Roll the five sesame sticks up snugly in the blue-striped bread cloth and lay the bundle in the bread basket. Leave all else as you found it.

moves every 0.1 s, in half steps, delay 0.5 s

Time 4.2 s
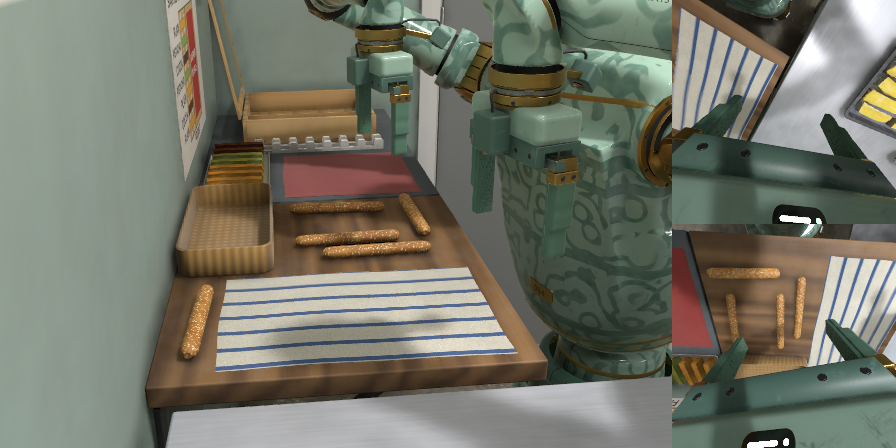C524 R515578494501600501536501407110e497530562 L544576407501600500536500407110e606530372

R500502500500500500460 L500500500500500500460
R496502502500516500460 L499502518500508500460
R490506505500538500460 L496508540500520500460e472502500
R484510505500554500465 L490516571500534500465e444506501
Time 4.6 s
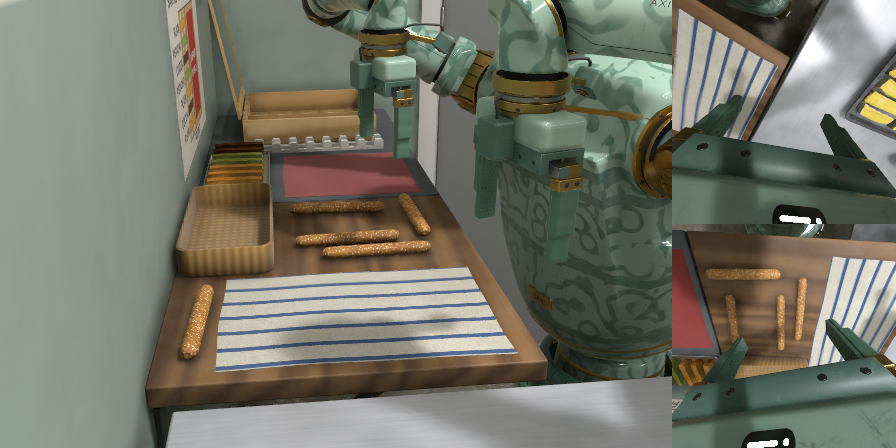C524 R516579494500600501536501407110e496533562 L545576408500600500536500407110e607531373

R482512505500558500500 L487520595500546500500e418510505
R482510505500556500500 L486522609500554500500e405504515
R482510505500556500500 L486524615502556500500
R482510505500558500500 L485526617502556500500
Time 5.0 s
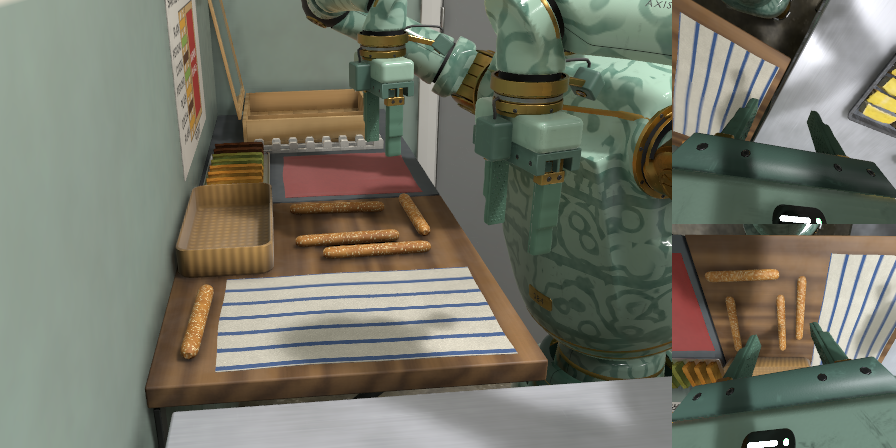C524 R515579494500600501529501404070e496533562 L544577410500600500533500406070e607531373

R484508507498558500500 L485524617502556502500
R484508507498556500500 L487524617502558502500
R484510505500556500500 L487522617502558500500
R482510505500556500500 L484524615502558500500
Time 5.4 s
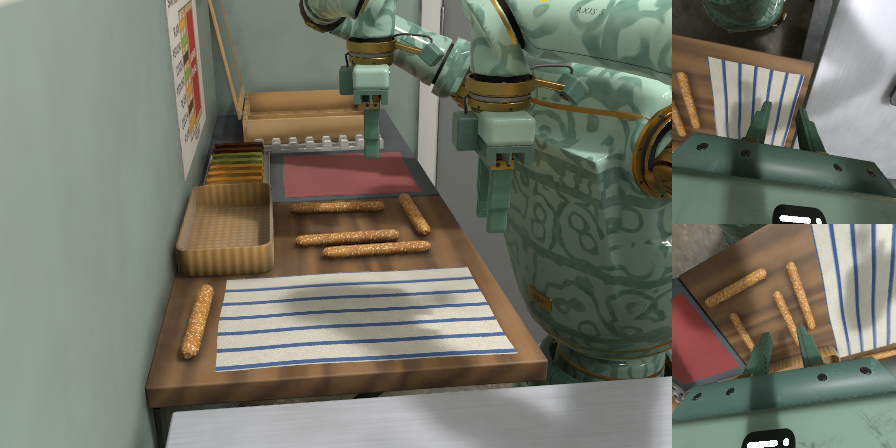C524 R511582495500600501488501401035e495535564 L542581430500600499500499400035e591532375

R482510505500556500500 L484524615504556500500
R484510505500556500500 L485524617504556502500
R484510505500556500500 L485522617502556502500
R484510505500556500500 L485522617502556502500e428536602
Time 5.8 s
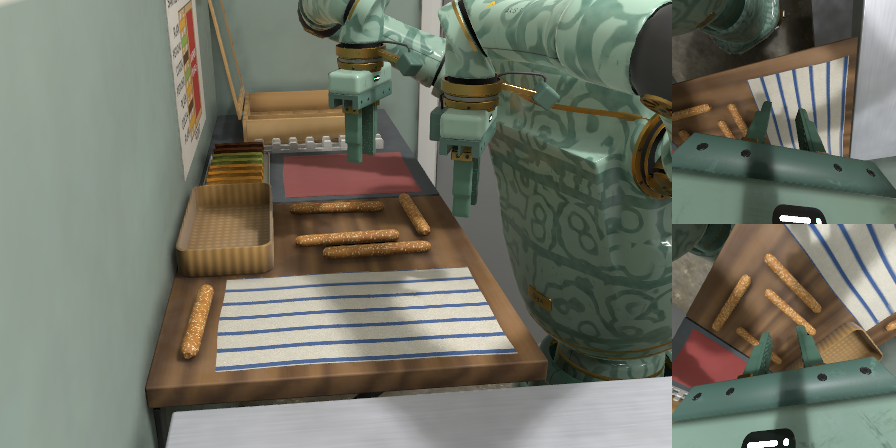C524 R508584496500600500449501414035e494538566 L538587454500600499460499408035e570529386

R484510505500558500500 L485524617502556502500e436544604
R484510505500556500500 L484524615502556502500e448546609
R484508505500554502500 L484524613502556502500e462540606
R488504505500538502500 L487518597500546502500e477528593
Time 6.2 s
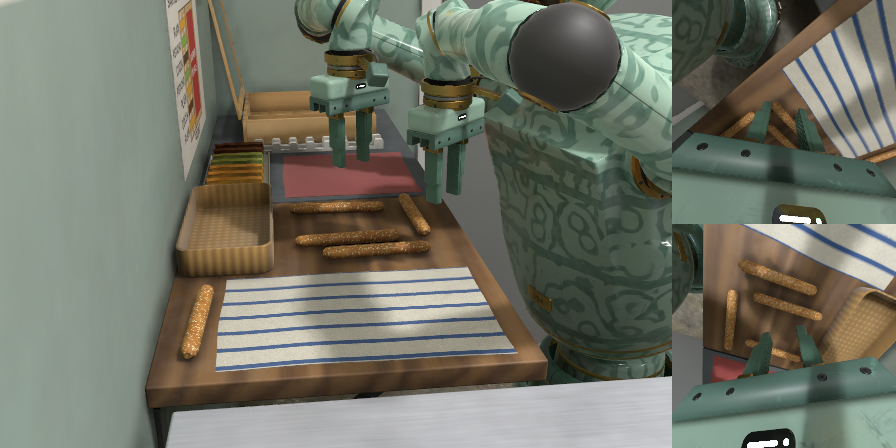C524 R504586497501600500419501442035e493540567 L535592478500600500427500432035e551532404

R498502502500518500500 L492516573500534502500e488520571
L494510540502520502500e494514536
Le497510514
L498498502500502500500
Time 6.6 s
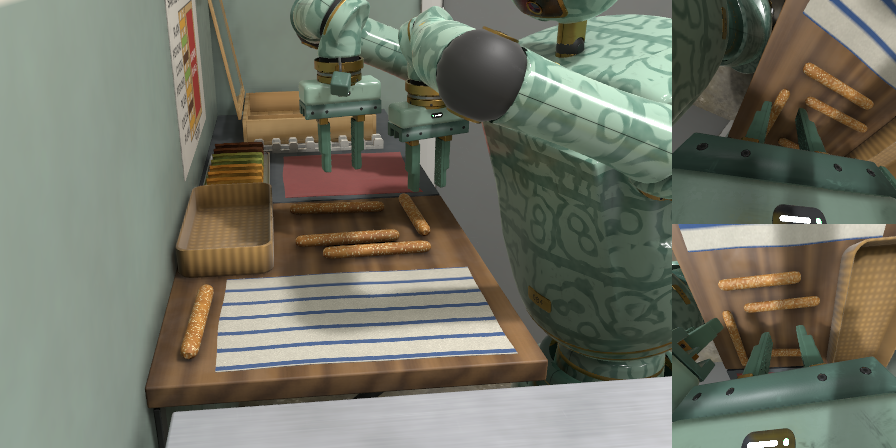C524 R500589498501600500402501480035e493543568 L532597502500600500406500466035e537540427

hold
L500500500
L502500500
hold
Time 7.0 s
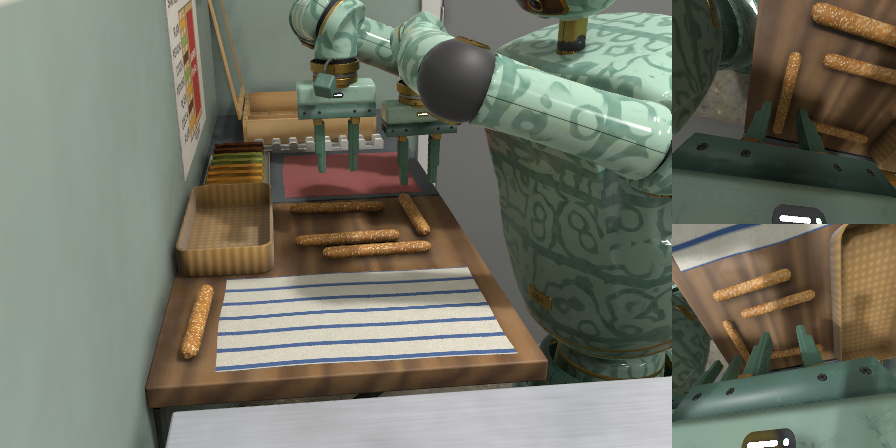C524 R499589499501600500400501493035e492544569 L530600515500600500401500487035e534544442

hold
R502498500 L502498500
hold
hold
L500514504
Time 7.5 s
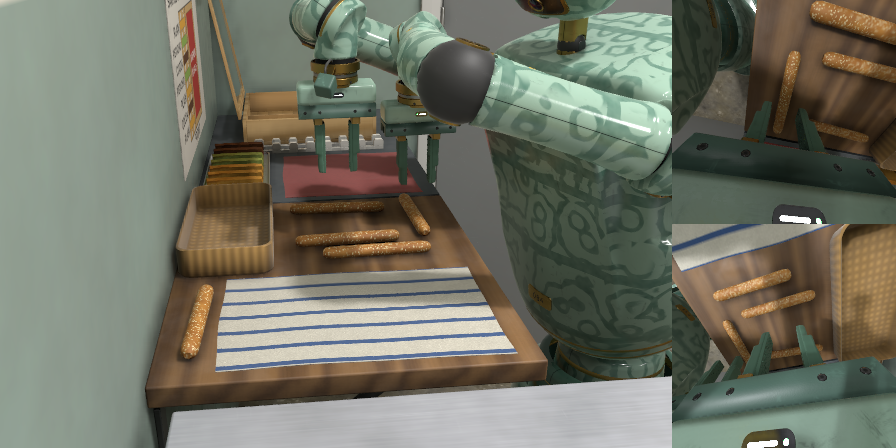C524 R499589499501600500400501492035e492544569 L530600515500600500401500488035e534545443

L498530506500498500500
L498544508
L500550508500498502500
L500544506502498502500
L500532502
L500518500
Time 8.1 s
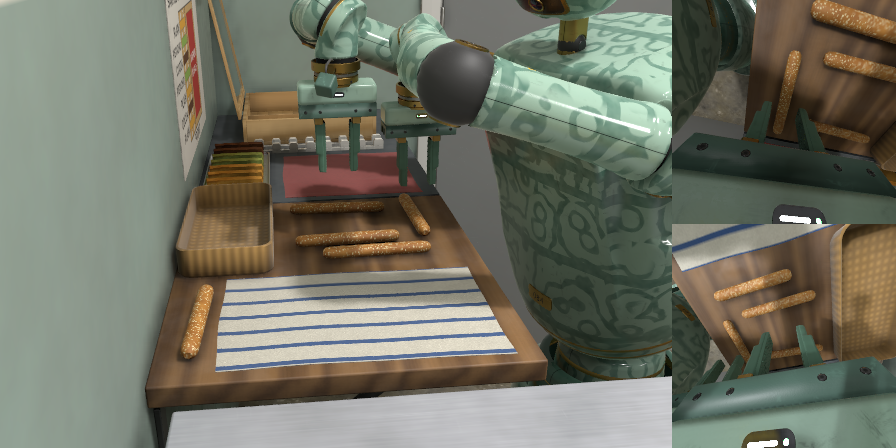C524 R500589499500600500400501492035e492544569 L530602515500600500401500488035e534545443

hold
hold
L502498500
hold
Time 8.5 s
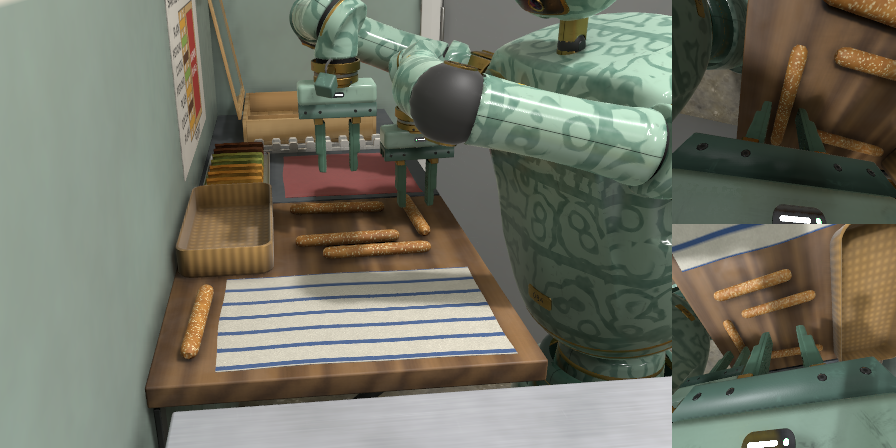C524 R500589499501600500400501492035e492544569 L530611516500600500401500486035e532551444

L502502500
L502506500
L502510500
L500510500
L500510500
L502508500
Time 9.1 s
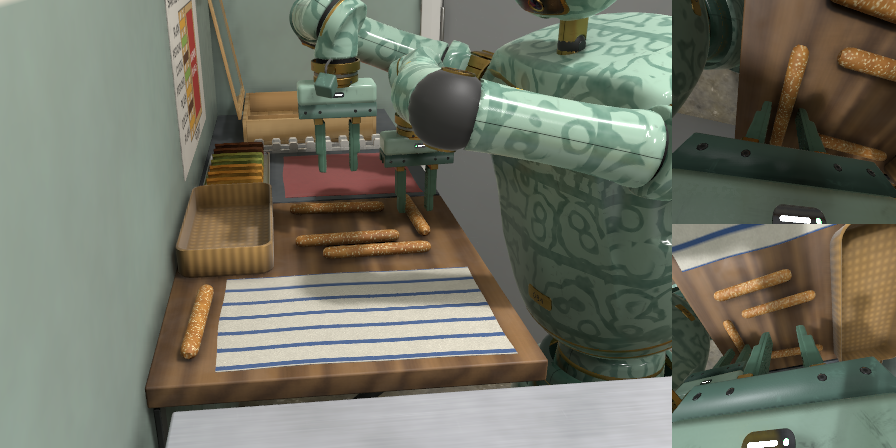C524 R500589499501600500400501492035e492544569 L529613516500600500401500486035e532553444

L502508500
L502508500
L500510500
L500510502
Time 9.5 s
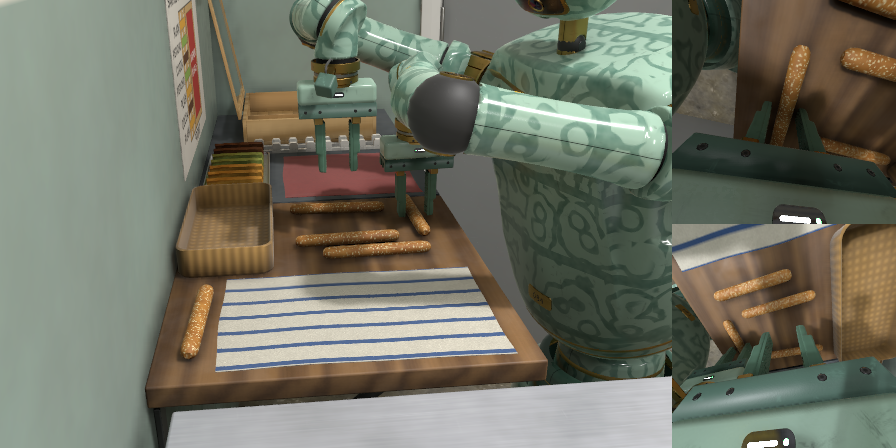C524 R500589499501600500400501492035e492544569 L529615516500600500401500486035e532554444

L502500500
hold
hold
hold
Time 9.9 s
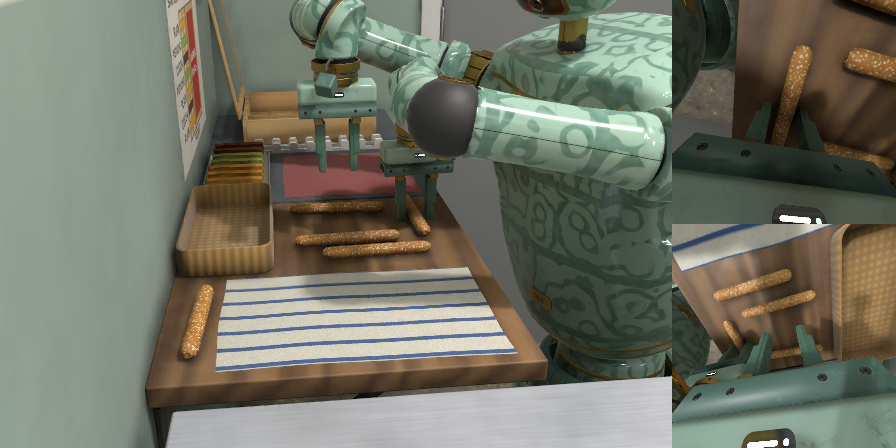C524 R500589499501600500400501492035e492544569 L530617516500600500401500486035e532555444

hold
hold
L500496502
L500494502
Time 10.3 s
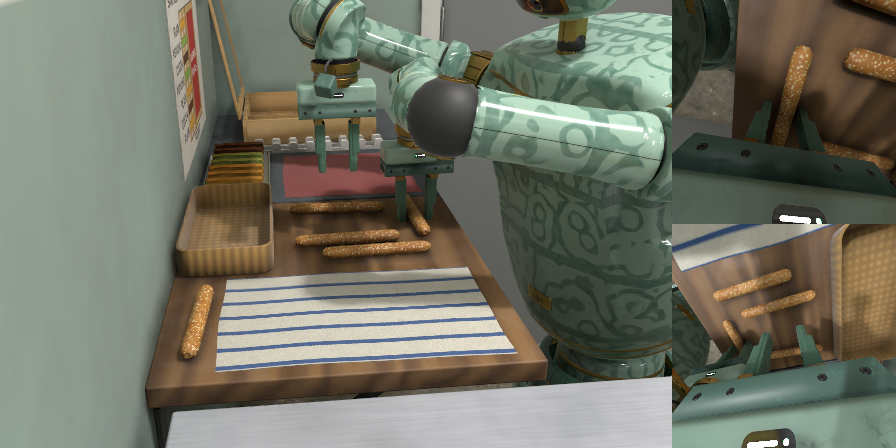C524 R499589499501600500400501492035e492544569 L530617516499600500401499486035e532555444

L500494500
hold
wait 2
L502498500500500500496
hold
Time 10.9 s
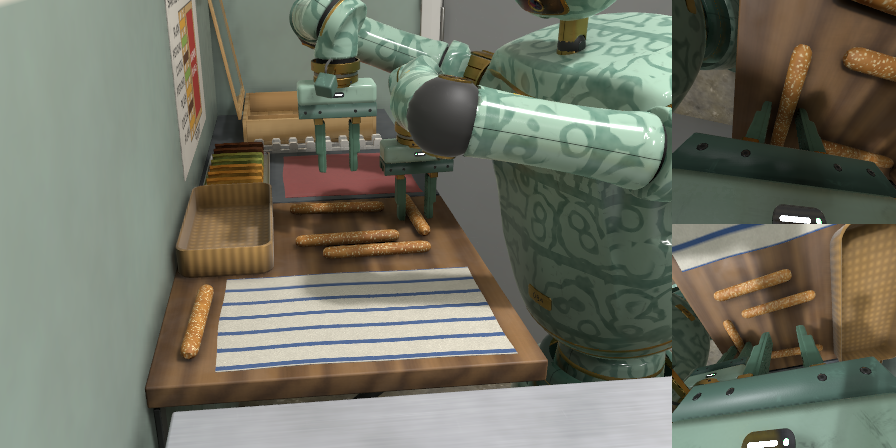C524 R500589499501600500400501492035e492544569 L530616516500600500401500486035e532555444

L502500500500500500496
hold
L500500500500500500496
hold
L502498500500500500496
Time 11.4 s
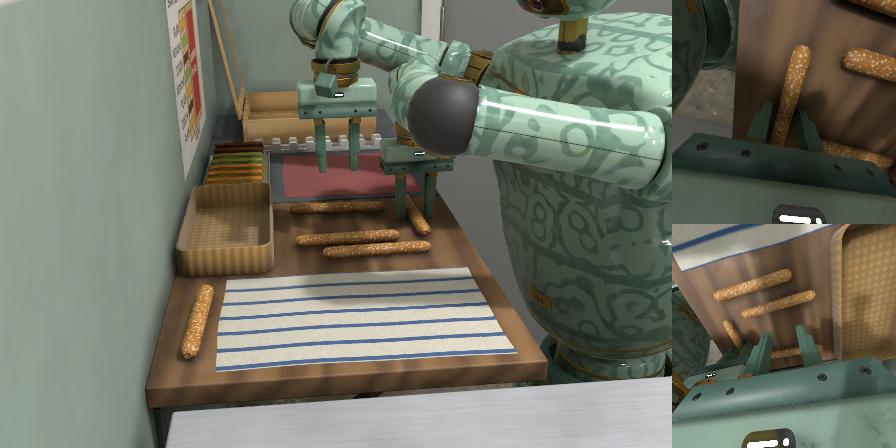C524 R500589499501600500400501492035e492544569 L530616516500600500401500486031e532555444

hold
L500498502500500500496
hold
L502488500500500500496
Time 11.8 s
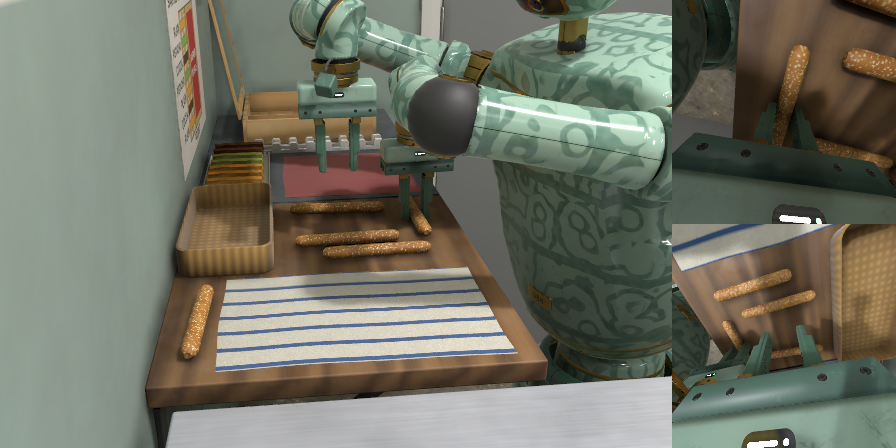C524 R500589499501600500400501492035e492544569 L530616516500600500401500486023e532555444

L502466500498500500505
L499450484
L494444456500500500505
L486456423
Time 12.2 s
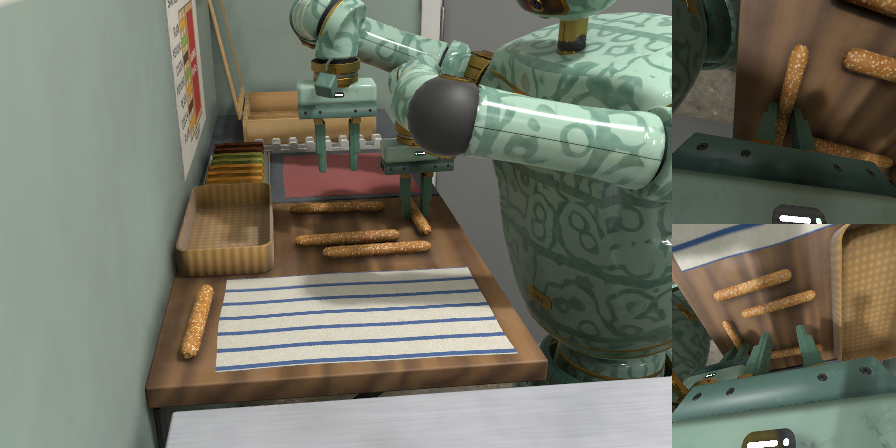C524 R500589499501600500400501492035e492544569 L529616516500600500401500486019e532555444

L482478397500502500500
L479494383
L479500377498502498500e526516386
L479500375498502498500e534520390
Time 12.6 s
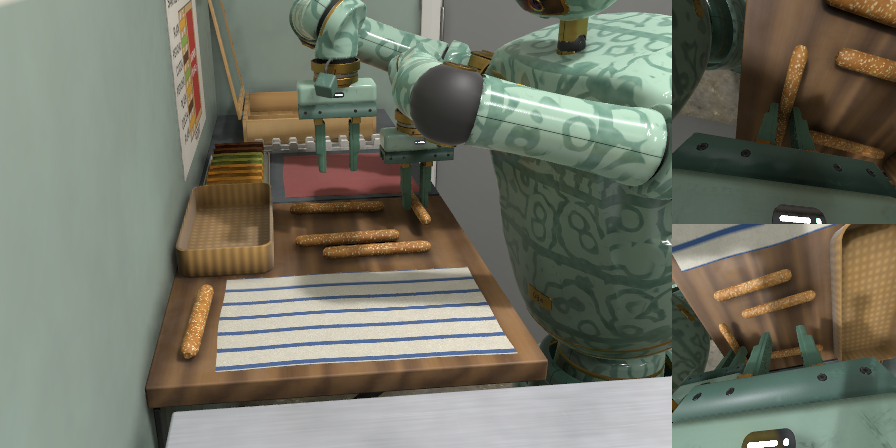C524 R500589499501600500400501492035e492544569 L529610515500600500401500486017e533550443

L479500375498504500500e542522393
L479500377e548522401
L479502377498502500500
L477502377498502500500
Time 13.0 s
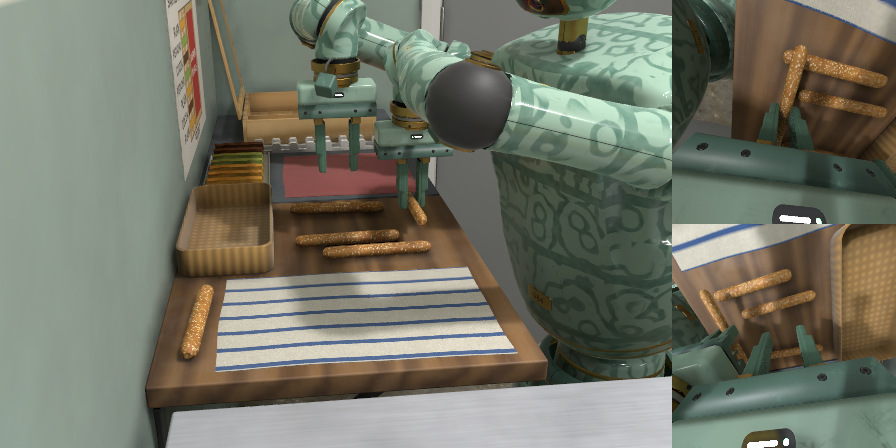C524 R500589499501600500400501492035e492544569 L526604496499600501401500487015e535548424

L477502377
L482514397498502500500
L490536430498502500500
L494550464
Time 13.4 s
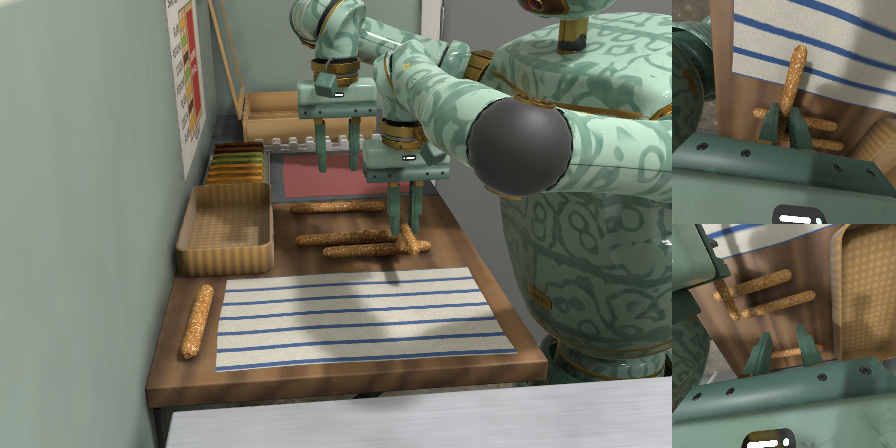C524 R500589499500600500400500492035e493544569 L521604470500600501401500489015e544553401

L497550488498502500500
L500536498
L502518500
hold
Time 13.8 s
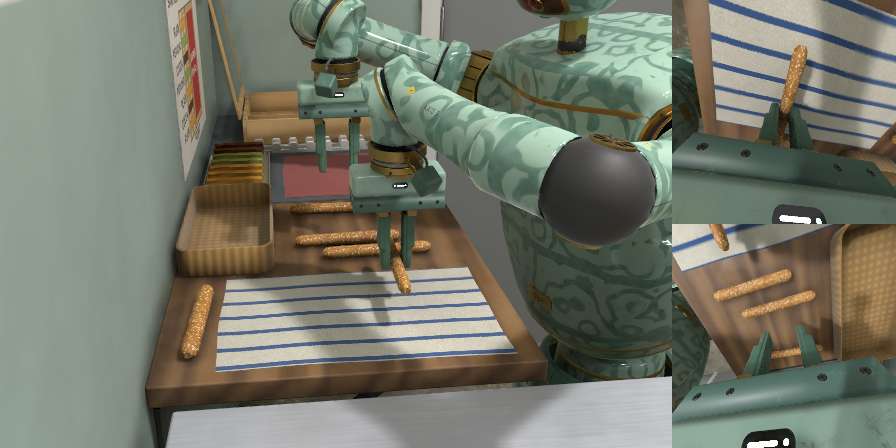C524 R500589498500600500400500492035e492544569 L517605446500600501400500491015e556558385

hold
hold
L500498502500500500512
hold
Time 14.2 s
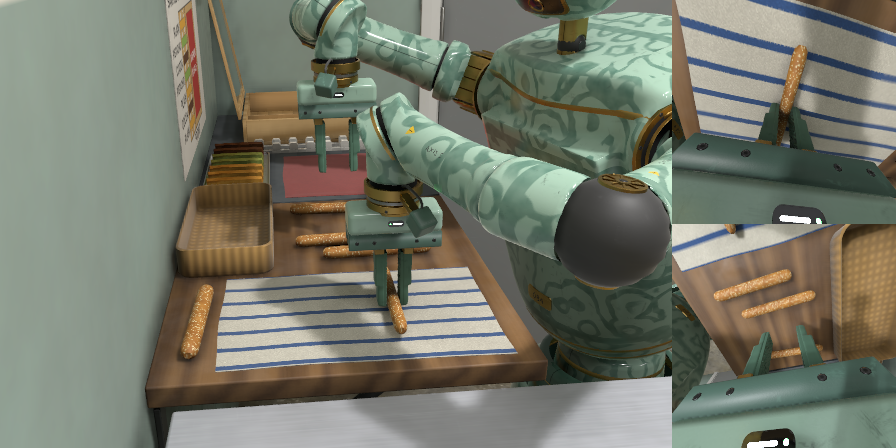C524 R499589499501600500400501492035e492544569 L516615441500600500400500492015e557565383

hold
hold
L502488500
L502466500
L482450497
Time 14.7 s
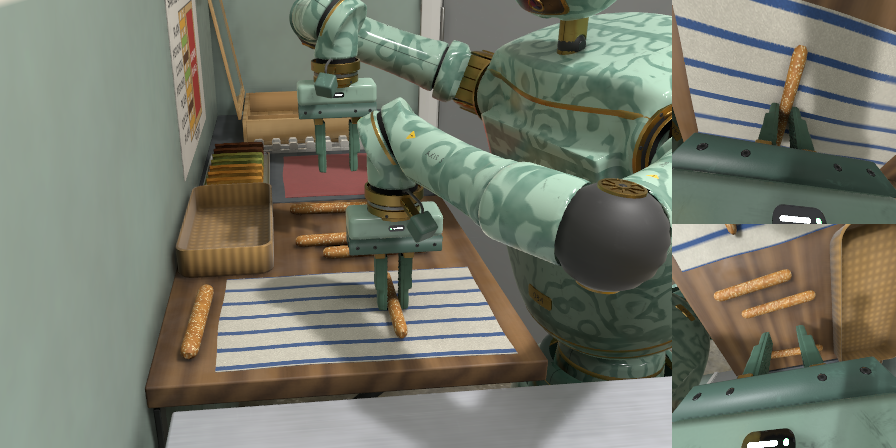C524 R500589499501600500400501492035e492544569 L516615441500600500400500492026e557565382

L448448493e479478521
L413458489500502500500
L391474486
L379484485500504500500
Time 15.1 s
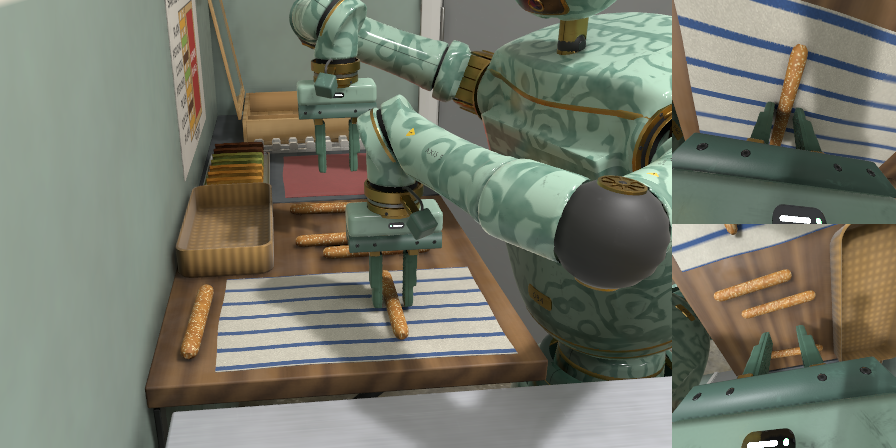C524 R499589498501600500400501492035e492544569 L516614441500600500400500492027e557565383

L377488483
L379488483498504502500
L383488485
L399490486498502504500
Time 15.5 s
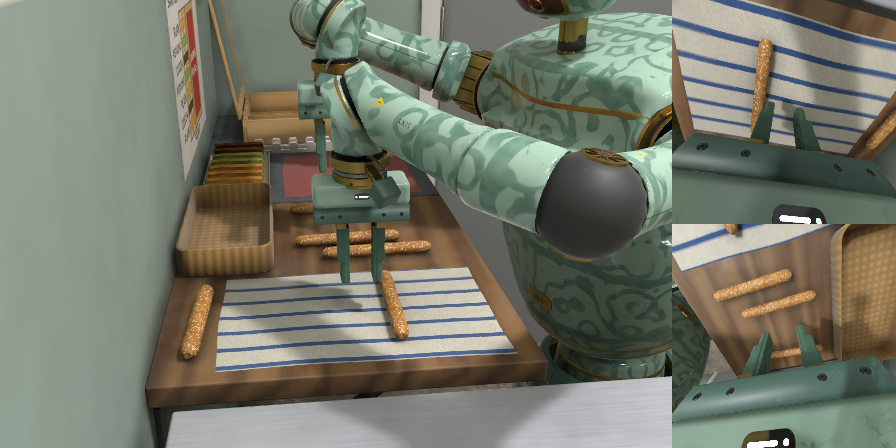C524 R499589499500600500400501492035e492544569 L503604440501600500400501493027e554560387

L423494490
L452498493
hold
hold
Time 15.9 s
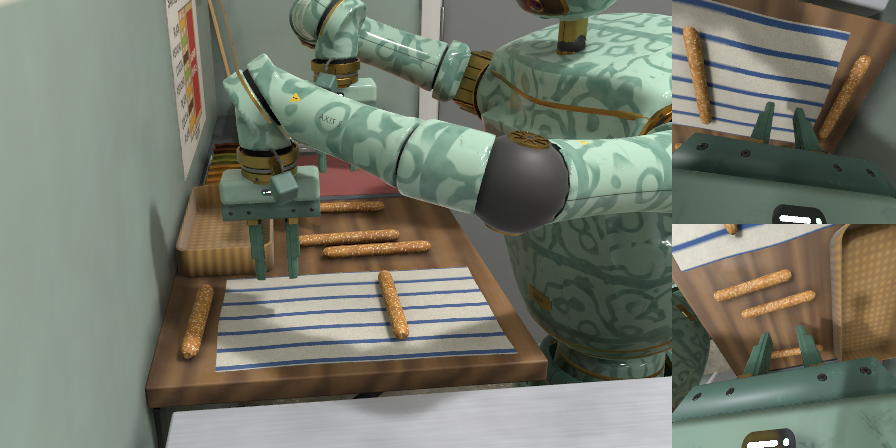C524 R499589498500600501400500492035e492544569 L478601436502600500400502496027e542560401

hold
hold
L498520498500502500540
L496542496500502500540
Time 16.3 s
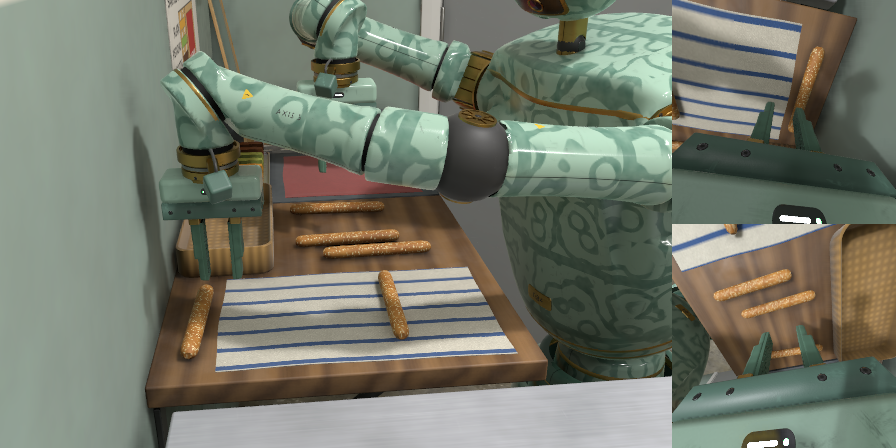C524 R499589499500600500400501492035e492544569 L464600434501600500400501496027e534560421

L496556494500500500540
L498554496500500500518
L500548498
L502538500
